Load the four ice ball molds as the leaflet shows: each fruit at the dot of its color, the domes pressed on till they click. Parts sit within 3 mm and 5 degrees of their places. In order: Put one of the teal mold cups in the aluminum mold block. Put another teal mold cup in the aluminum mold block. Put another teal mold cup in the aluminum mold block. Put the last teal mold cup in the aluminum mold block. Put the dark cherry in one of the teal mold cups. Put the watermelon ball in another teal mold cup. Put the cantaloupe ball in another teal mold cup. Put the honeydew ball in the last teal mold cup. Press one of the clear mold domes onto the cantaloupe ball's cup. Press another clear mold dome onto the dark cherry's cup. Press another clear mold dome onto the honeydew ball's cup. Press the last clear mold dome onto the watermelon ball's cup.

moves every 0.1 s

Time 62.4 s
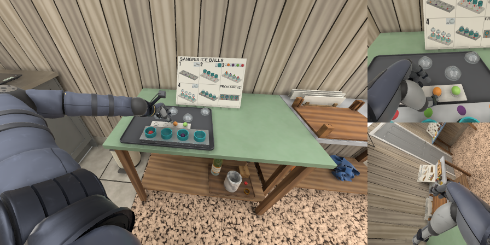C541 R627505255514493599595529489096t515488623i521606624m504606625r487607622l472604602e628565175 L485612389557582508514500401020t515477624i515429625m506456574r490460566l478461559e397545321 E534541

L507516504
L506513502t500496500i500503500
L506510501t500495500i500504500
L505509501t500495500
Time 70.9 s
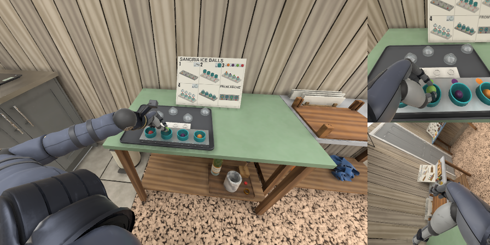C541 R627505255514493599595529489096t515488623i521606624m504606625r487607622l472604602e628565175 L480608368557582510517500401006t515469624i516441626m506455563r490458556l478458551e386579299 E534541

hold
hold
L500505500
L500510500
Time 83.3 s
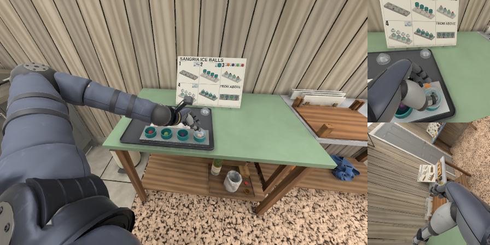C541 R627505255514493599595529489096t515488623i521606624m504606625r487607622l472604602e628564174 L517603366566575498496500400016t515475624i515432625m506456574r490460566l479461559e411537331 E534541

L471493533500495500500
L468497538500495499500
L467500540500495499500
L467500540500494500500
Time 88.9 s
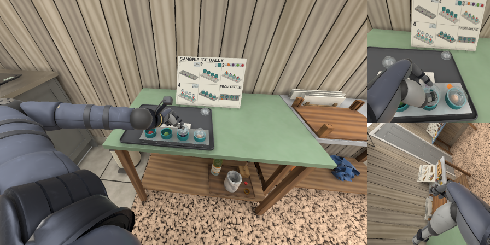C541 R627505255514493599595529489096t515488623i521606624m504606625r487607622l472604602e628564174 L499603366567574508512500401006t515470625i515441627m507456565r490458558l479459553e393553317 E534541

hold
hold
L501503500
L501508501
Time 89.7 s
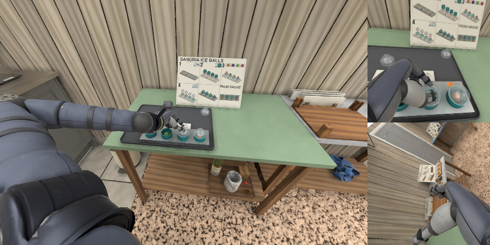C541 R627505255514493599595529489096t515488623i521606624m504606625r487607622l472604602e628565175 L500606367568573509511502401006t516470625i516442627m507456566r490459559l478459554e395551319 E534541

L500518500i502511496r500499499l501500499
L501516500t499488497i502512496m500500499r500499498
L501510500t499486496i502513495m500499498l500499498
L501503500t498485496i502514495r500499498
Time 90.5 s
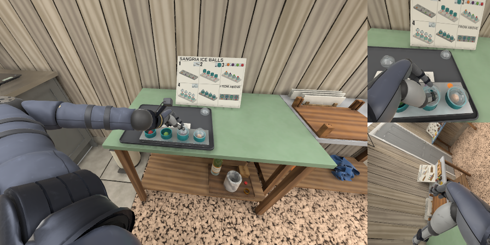C541 R627505255514493599595529489096t515488623i521606624m504606625r487607622l472604602e628564174 L500604366567574508512500401006t516470625i516442626m507455563r490457556l478458551e394552317 E534541

L500499500t501492498i501508498m500501501r500501501l501500501
Lt502492498m500501502r500501502l501501502
Lm500501503
hold
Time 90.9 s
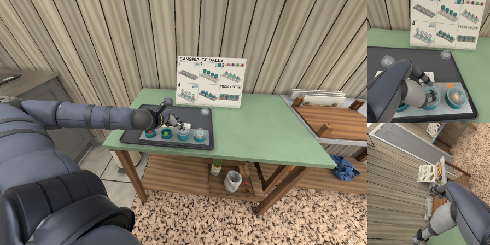C541 R627505255514493599595529489096t515488623i521606624m504606625r487607622l472604602e628564174 L500604366567574508512500401006t516470625i516442627m507456565r490458558l479459552e394552317 E534541

hold
L499499500
hold
hold
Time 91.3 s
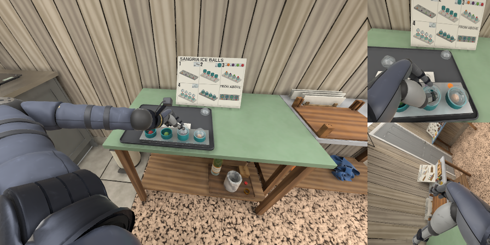C541 R627505255514493599595529489096t515488623i521606624m504606625r487607622l472604602e628564174 L499604366567574508512500401006t516470625i516442627m507456566r490458558l479459553e394553317 E534541

hold
L500503500
L500505500
L499505499
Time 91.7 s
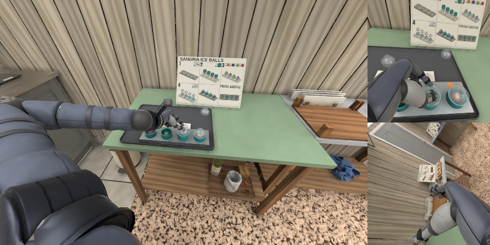C541 R627505255514493599595529489096t515488623i521606624m504606625r487607622l472604602e628564174 L499605366567574508512500401006t516470625i516442627m507456566r490458558l479459553e394552318 E534541

L499504499t501494499i501506498r500500501l500500501
L499503499t500498499i500502499
L500502500t500501500i500499500r500500499l500500499
Lt500502500i500498500r500500499l500500499
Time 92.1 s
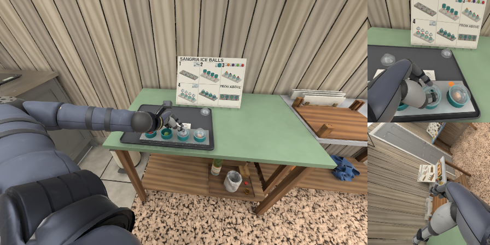C541 R627505255514493599595529489096t515488623i521606624m504606625r487607622l472604602e628565174 L499606366567574508512500401008t516472625i516441627m507456566r490458558l478460553e394552318 E534541

Lt500503500i499497500
Lt500504500i499495500
Lt500506499i499490499m500501503r500500502l501501503
L500500500t500502499i500493499m500501505r500500504l501501504
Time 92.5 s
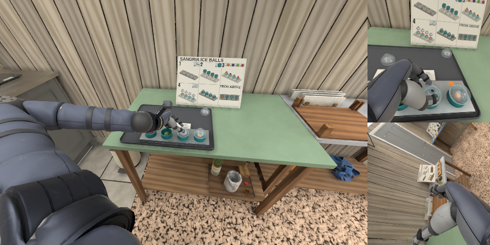C541 R627505255514493599595529489096t515488623i521606624m504606625r487607622l472604602e628564174 L499606366567574508512500401015t516476625i515436626m507456567r490458559l478460553e394552318 E534541

Lt499498499i500496499m500500505r500501504l500501503
Lt499497500m500500504r499500503l500500502
Ll500500502
L498496501m500500502r500500502
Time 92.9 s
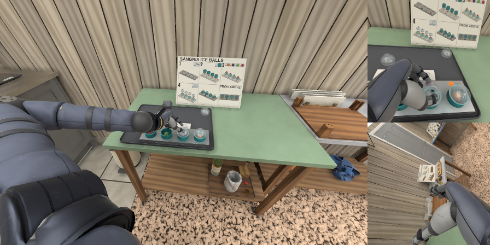C541 R627505255514493599595529489096t515488623i521606624m504606625r487607622l472604602e628564174 L499606366567574508512500401015t515474624i515432625m507457573r490458563l478461557e394552318 E534541

L495489502500499500500l500500502
L487486508500498500500
L475488519500497501500t500501500r500501501
L466493529500496501500r500501501l501500501
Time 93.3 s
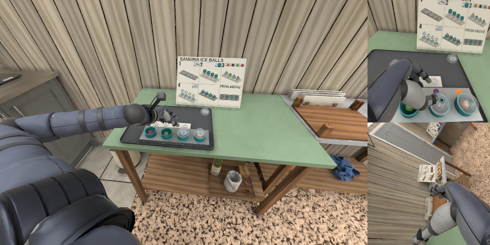C541 R627505255514493599595529489096t515488623i521606624m504606625r487607622l472604602e628565174 L491601372566574510515500401015t515475624i515432625m507457574r490459565l478461559e389563311 E534541

L463498534500494501500r500501501
L462500536499494501500e495513488
L461500536500494501500r500500501e496506491
L461500536500494501500
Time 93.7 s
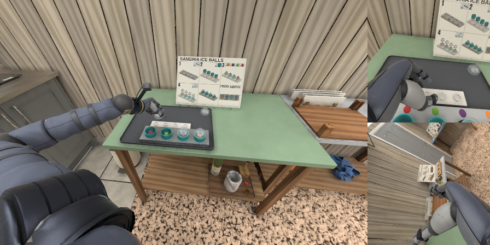C541 R627505255514493599595529489096t515488623i521606624m504606625r487607622l472604602e628564174 L474601388564575516524500403016t515475624i515432625m507457574r490460566l479461560e387571305 E534541

L461500536500494501500
L463501535500494501500
L466505534500494501500
L476509527500495501500
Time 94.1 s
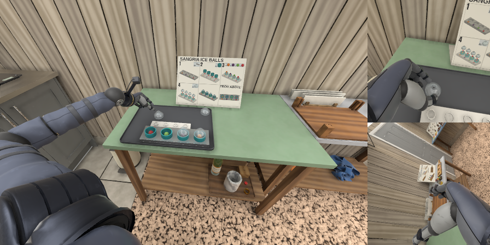C541 R627505255514493599595529489096t515488623i521606624m504606625r487607622l472604602e628564174 L459602403562576520532500405016t515475624i515432625m507457574r490460566l479461560e387571305 E534541

L491514515
L500513506e502491506
L501506501501499500500e500496501
hold
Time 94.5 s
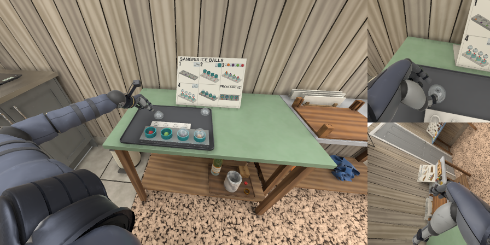C541 R627505255514493599595529489096t515488623i521606624m504606625r487607622l472604602e628565174 L458607406562576522533500406016t515475624i515432625m507457574r490460566l479461560e388568308 E534541

hold
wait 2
L501500500
L501500500
L501500500
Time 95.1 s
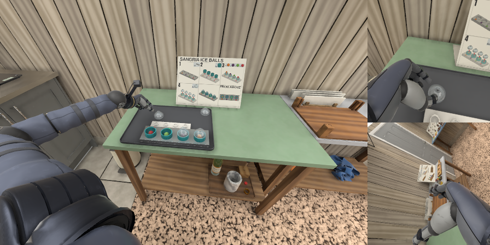C541 R627505255514493599595529489096t515488623i521606624m504606625r487607622l472604602e628565174 L458607406562576522533500406016t515475624i515432625m507457574r490460566l479461560e388568308 E534541

hold
hold
L502504503
L504509506
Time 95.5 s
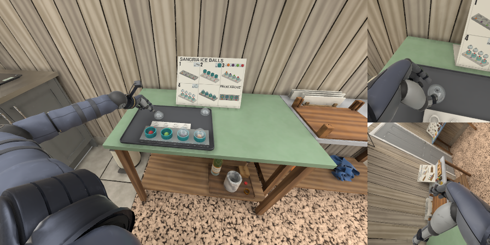C541 R627505255514493599595529489096t515488623i521606624m504606625r487607622l472604602e628565174 L459608407562576522533500406016t515475624i515432625m507457574r490460566l479461560e388567308 E534541

L507513509
L508515509
L507514507
L506512504t500496500i500504500
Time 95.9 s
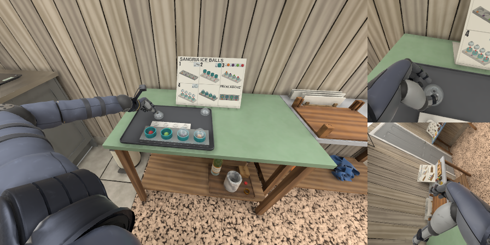C541 R627505255514493599595529489096t515488623i521606624m504606625r487607622l472604602e628565174 L462614410562576522533500406016t515475624i515432625m507457574r490460566l479461560e392556315 E534541

L506510503t500495500i500505500
L505509502t500495500i500505500
L503505501t500496500i500505500
L501502500t500496500i501505500
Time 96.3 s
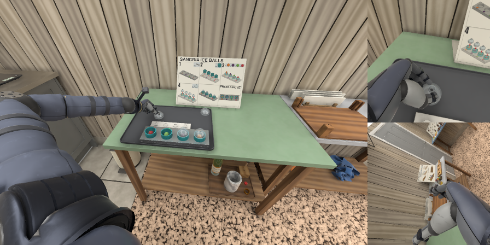C541 R627505255514493599595529489096t515488623i521606624m504606625r487607622l472604602e628565175 L464617411562576522533500406009t515471625i515437626m507457574r490460566l479461560e396550320 E534541

Lt500495500i501506500
Lt500494500i501507500
Lt500493499i501508499
Lt500497499i501510499
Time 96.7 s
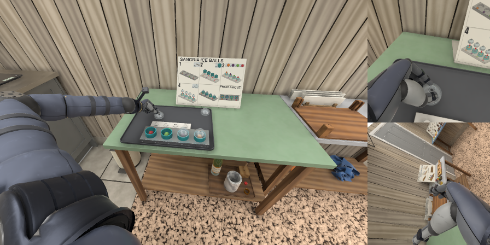C541 R627505255514493599595529489096t515488623i521606624m504606625r487607622l472604602e628565175 L464617411562576522533500406007t516470626i516439627m507457574r490460566l479461560e396550320 E534541

Lt500492498i501509498
Lt500488497i501512496m500500498r500500498l500500498
Lt500483495i502515494m500500497r500500497
Li502513495m500500497l501500497
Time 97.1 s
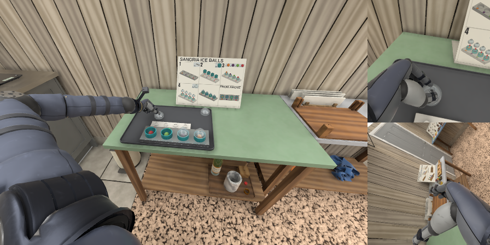C541 R627505255514493599595529489096t515488623i521606624m504606625r487607622l472604602e628565175 L464616411562575522534500406006t516470625i515442627m507457571r490460564l479461558e396550320 E534541

L500502499m500500497r500500497
L500496499t501482495i503517494m500500497r500500497l501500497
L500488499
L501474497t501484496i502515495m500500497r500500497l500500498
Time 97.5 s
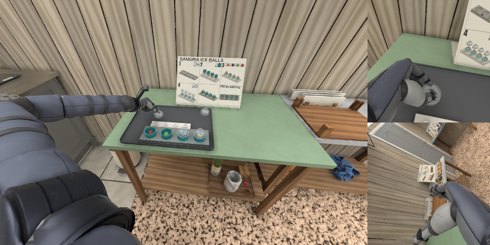C541 R627505255514493599595529489096t515488623i521606624m504606625r487607622l472604602e628565174 L464613410561576522534500406005t515469625i516441627m507456568r490460561l479461555e395551318 E534541

L503467491500501500500t501488497i502512496m500500497l500500498
L510474476499504500500t501490498i502511497r500499498l500499498e487545479
L514485464499505500500t501488497i502512496m500499498
L515493458500505500500t501487497i502513496l500499499
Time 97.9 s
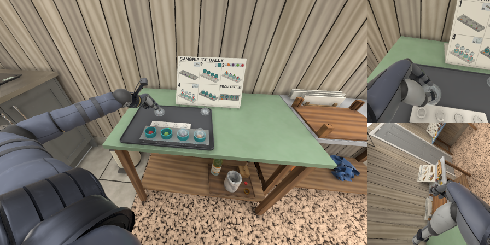C541 R627505255514493599595529489096t515488623i521606624m504606625r487607622l472604602e628564174 L468603399562576519529500404005t515469625i516441627m507456565r491459559l479460553e389568309 E534541

L516497456501505500500t501486496i502514495r499499499l500499499
L517500456500506500500t502484496i503515495m500500498r499499498
L517500456500506499500t502483495i503517494l500499499e497518481
L516501459500505499500r500499499
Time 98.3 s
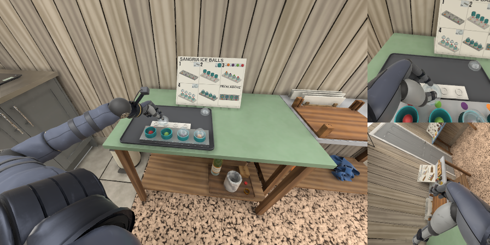C541 R627505255514493599595529489096t515488623i521606624m504606625r487607622l472604602e628565174 L475602382564576515522500402005t515468625i517441627m507455564r490458557l479459552e387581300 E534541

L514501463499505500500r500499499
L511500472499504500500l500500499
L507500482
L503500491500501500500t502485496i502515495r500499499
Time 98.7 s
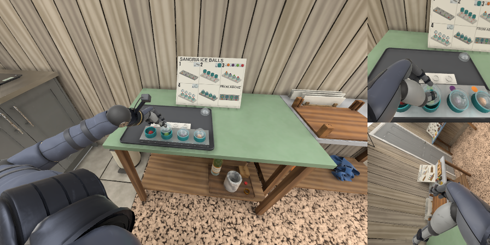C541 R627505255514493599595529489096t515488623i521606624m504606625r487607622l472604602e628565174 L479603369565576511517500402005t515468625i516441627m507455563r490457556l478458551e387585295 E534541

Lt502488497i501512497r500499500
Lt502490497i501511497m500500501r500500501l501500501
Lm500500502r500501502l501501502
L501501500m500500503r500501502
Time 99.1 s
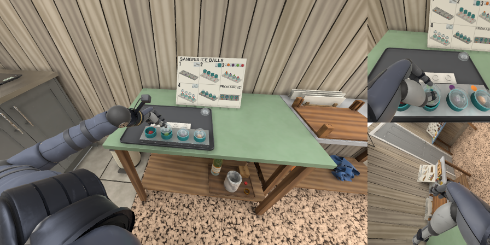C541 R627505255514493599595529489096t515488623i521606624m504606625r487607622l472604602e628565174 L479603368564576511517500401006t516469625i516441627m507456565r490458557l479459552e387585295 E534541

L501503499r500501502l500501502
L501505498
L501507498
L501508499
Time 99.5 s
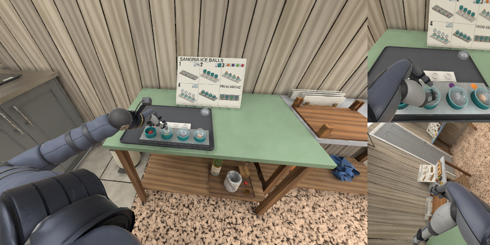C541 R627505255514493599595529489096t515488623i521606624m504606625r487607622l472604602e628565174 L480605368564576511517500401006t516469625i516441627m507455566r490458559l478460553e387586294 E534541

L500510500
L500512500e499501497
L500516500t500488497
L500519500t499487497i501512496
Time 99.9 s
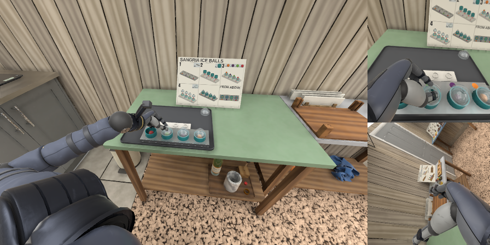C541 R627505255514492599595529489096t515488623i521606624m504606625r487607622l472604602e628565175 L480607369565575513517502401006t518470625i517441627m507455566r490458559l478460554e387587294 E534541

L501519500t498485497i501513496m500500499r500499499l500499499
L501517500t498484496i501515495m500500498r500499498
L501512501t499483495i502516494m500500497l500499498
L501505501t498483495i502518494r500499498
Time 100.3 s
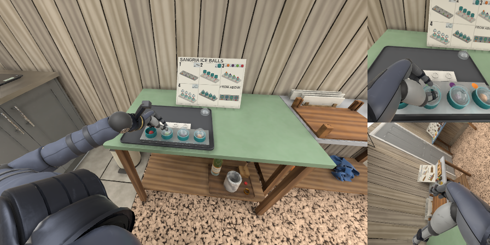C541 R627505255514493599595529489096t515488623i521606624m504606625r487607622l472604602e628565175 L480607369565575512517502401006t517469626i516441627m507455564r490457557l478459552e386587294 E534541

L501498501t499482495
L501493500
L500493500i503517494
Lt501487496i502514495
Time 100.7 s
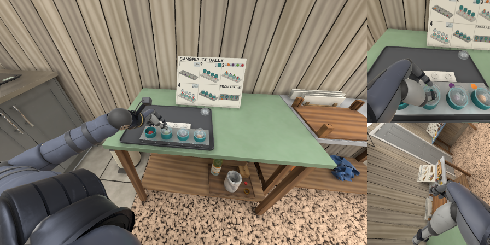C541 R627505255514493599595529489096t515488623i521606624m504606625r487607622l472604602e628565174 L480604368565576511517500401005t515468626i515441627m507455563r490457556l478459551e387586294 E534541

Lt501490498i502511497m500500501r500501500
L500499500t501490497m500500502r500501501l501500501
Lr500501502l501501502
R500500500 Lm499500502
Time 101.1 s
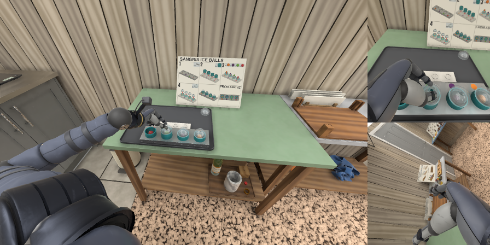C541 R627505255514493599595529489096t515488623i521606624m504606625r487607622l472604602e628565174 L480604368564576511517500401006t515469625i516441627m507455565r490458558l479459553e387586294 E534541

hold
L500501500
L500504501
L499507501t502492498i501508497m500500501r500500501
L499506501t500497499i500503499m501500500r500500501
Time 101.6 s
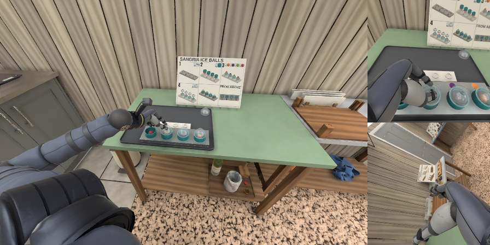C541 R627505255514493599595529489096t515488623i521606624m504606625r487607622l472604602e628565174 L480606368564576511517500401006t516469625i516441627m506456566r490458559l479460553e387586294 E534541

Lt500501500i500499500m500500499r500500499
Lt499502500i500497500m500500499r500500499
Lt500503500i500496500
Lt500504500i500495500
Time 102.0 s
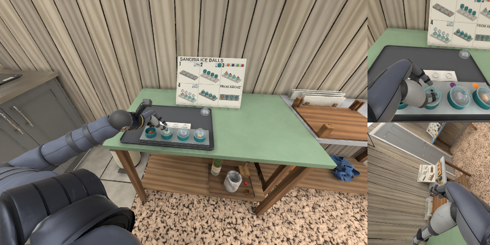C541 R627505255514493599595529489096t515488623i521606624m504606625r487607622l472604602e628565174 L480607368564576511517500401010t516472626i516439627m506455566r490458558l479460553e387586294 E534541

L500501500t500508499i499491499m500501503r500500502l500500502
Lt499504499i499494499m500501505
Lt499499499i499497499m500499504r500503504
L500498500t500498500i500499500m500499504r500502504l500500502
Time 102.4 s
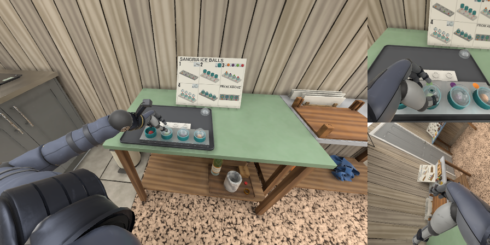C541 R627505255514493599595529489096t515488623i521606624m504606625r487607622l472604602e628565174 L480607368564576511517500401018t515477625i515431626m506456570r490459561l478460555e387586294 E534541

L500492501t500498500m500500502
L502486504500501500500m500500502r500500502l500500502e499489509
L512487515500502499500m500500502r500500502l500500502e502476525
L523492526500502499500
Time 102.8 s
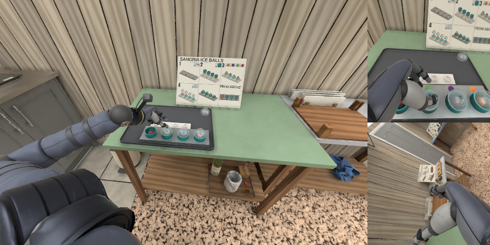C541 R627505255514493599595529489096t515488623i521606624m504606625r487607622l472604602e628564174 L482602371565575510515500401017t515475625i515431626m506456572r490460565l478460557e387581299 E534541

L525496528
L521498524500501499500m500501501r500500501l501501502
L517498521e515425533
L517499523501501499500l500501501e527417533
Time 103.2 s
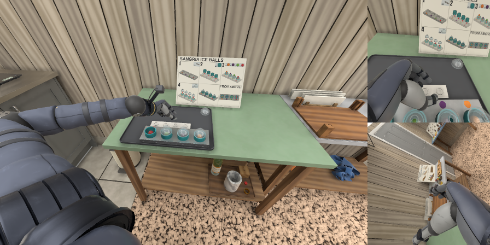C541 R627505255514493599595529489096t515488623i521606624m504606625r487607622l472604602e628564174 L491601382566574509514500401016t515475625i515431626m506457574r490460566l479461560e392555315 E534541

Re501501502 L525501528e540432535
L533501534500502499500e551453536
L537501537500503499500
L536500537500503499500l501500500
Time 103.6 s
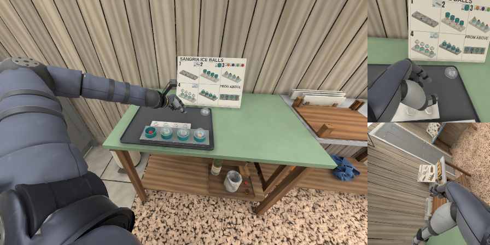C541 R627505255514493599595529489096t515488623i521606624m504606625r487607622l472604602e628564174 L504601396567574507510500401016t515475625i515431626m506457574r490460566l478461560e413532330 E534541

L535499537500502498500
L535500537501502498500
L534504535501502499500
L530509529501501499500
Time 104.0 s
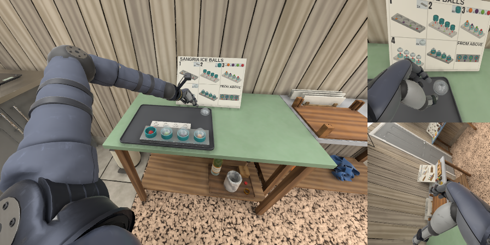C541 R627505255514493599595529489096t515488623i521606624m504606625r487607622l472604602e628564174 L520602411569572504506500400016t515475625i515431626m506457574r490460566l479461560e435530340 E534541

L520512518
L509513508500500499500
L502508503
hold
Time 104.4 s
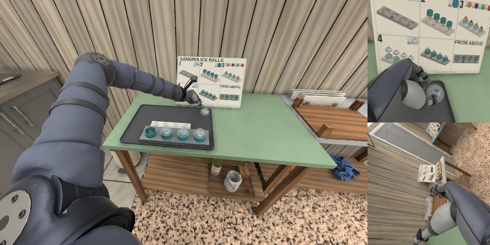C541 R627505255514493599595529489096t515488623i521606624m504606625r487607622l472604602e628564174 L526607416570572503505499400016t515475625i515431626m506457574r490460566l479461560e442534343 E534541

hold
hold
hold
R500502500 L500499500
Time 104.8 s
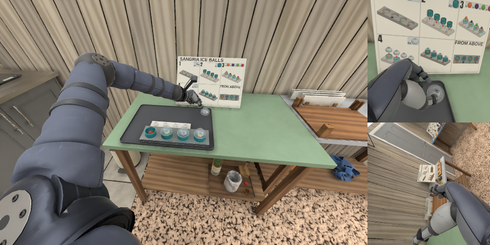C541 R627505255514493599595529489096t515488623i521606624m504606625r487607622l472604602e628564174 L526607416570572504506500400016t515475625i515431626m506457574r490460566l479461560e442535343 E534541

R500507500e500507501 Le503498498
R500511500e500511500 Le504498497
R500514500e500514500 Le505498496
R500516500e500516500 Le506498495
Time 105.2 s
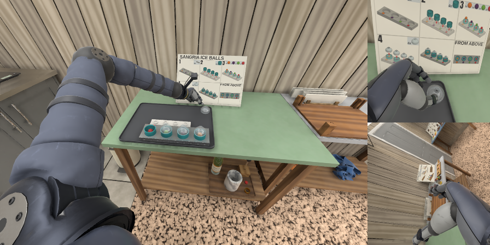C541 R627505255514493599595529489096t515488623i521606624m504606625r487607622l472604602e628565175 L526603416570572504506500400016t515475625i515431626m506457574r490460566l479461560e443530342 E534541

R500518500e500518500 Le507499494
R500518500e500518499 Le508498493
R500518499e500518499 Le509498493
R500516499e500516500 Le509498493
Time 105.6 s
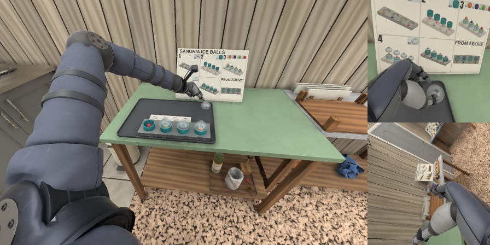C541 R627505255514493599595529489096t515488623i521606624m504606625r487607622l472604602e628565175 L526594416570572504506500400016t515475625i515431626m506457574r490460566l479461560e446521339 E534541

R500513500e500513500 L500500499e508498494
R500509500e500509500 L500501500e507499496
R500506500e500506500 Le504500497
hold
